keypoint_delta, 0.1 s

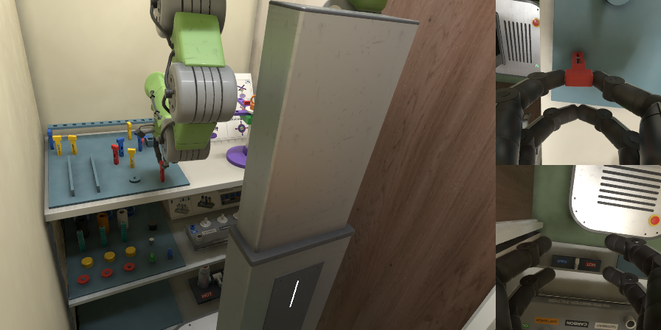R 176 804 937, 10 98 -18, -80 -3 -60, 50, tips 18 -33 147, 18 33 147, -18 33 147, -18 -33 147. L -199 544 924, 6 100 4, -56 1 83, 20, tips 18 18 146, 18 -18 146, -18 -5 141, -18 5 141. Base. Camera 1469, 6 49 87, 99 -13 0

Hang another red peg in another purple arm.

R500500500503500503496500497i500500500m500500500r500499500 L501492501508501487491501512t500472486i500540477m500524486r500476485 B500500500
